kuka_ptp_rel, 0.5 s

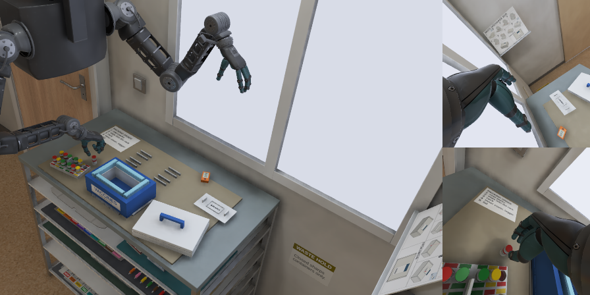R joints 12 34 -98 114 -2 -43 17, 67 42 85, -1 1 -100, 12 99 0, 28, tips 15 25 124, 24 69 125, 6 69 126, -10 40 66. L joints 37 18 7 114 19 -115 1, 546 342 525, 0 0 -100, -100 0 0, 96, tips 15 12 123, 21 -106 124, 4 -106 125, -13 -107 122. Torso joints 681. Base. Camera 1332 -798 1270, -45 66 -60, 77 63 11

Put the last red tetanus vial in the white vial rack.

R: PTP_REL {A1 -0.63, A2 -0.88, A3 0.20, A4 -3.73, A5 -0.54, A6 2.78, A7 0.15}
R: GRIP(19.0)
R: SET_thumb({thumb_x -0.1, thumb_y 5.1, thumb_z 0.0})
R: SET_index({index_x 0.1, index_y -5.4, index_z -0.3})
R: SET_middle({middle_x 0.0, middle_y -6.1, middle_z 0.0})
